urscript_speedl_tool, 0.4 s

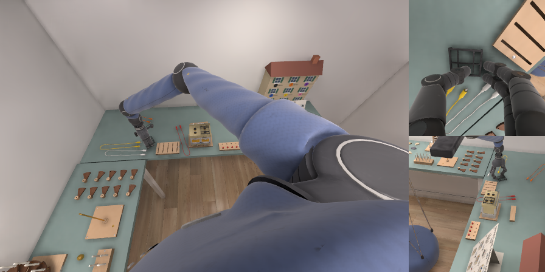R -421 906 625, 0 100 0, 58 0 -82, 26, tips 0 -25 176, 15 23 178, -15 24 178. Base. Camera 934, 0 80 61, 100 0 0

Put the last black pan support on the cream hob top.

speedl(in_tool([0.000, 0.001, 0.009, -0.01, 0.00, 0.00]), a=5)
rq_move(215)
set_thumb([0.000, 0.005, 0.000])
set_index([0.000, -0.005, 0.000])
set_middle([0.000, -0.006, 0.000])
set_base([0.000, 0.000, 0.000])
